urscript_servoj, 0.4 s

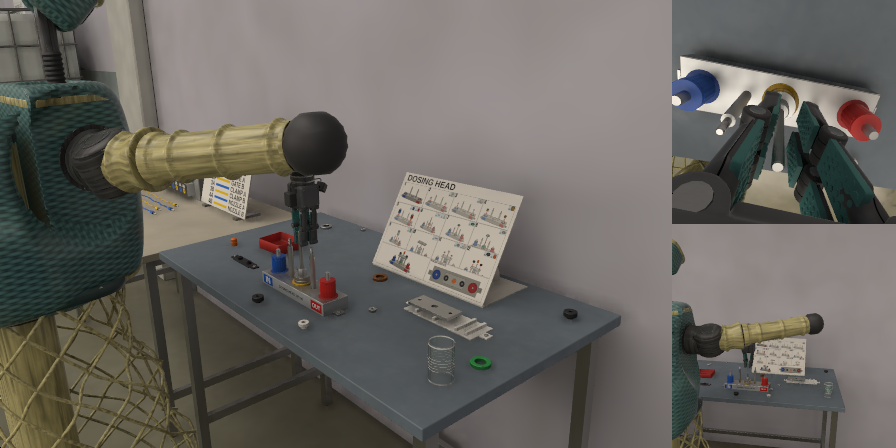R joints 115 70 58 134 -90 -79 70, 523 -311 163, -1 -1 -100, -16 -99 1, 18. Torso joints 728. Base. Camera -377 -1515 668, 61 73 -30, 76 -65 -4
servoj([2.0026, 1.2294, 1.0099, 2.3302, -1.5696, -1.3734, 1.2176])
rq_move(214)
set_torso([0.728])
set_base([0.000, 0.000, 0.0000])

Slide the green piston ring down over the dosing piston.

servoj([2.0605, 1.2432, 1.0719, 2.3276, -1.4713, -1.4548, 1.1869])
set_base([0.000, 0.000, 0.0002])
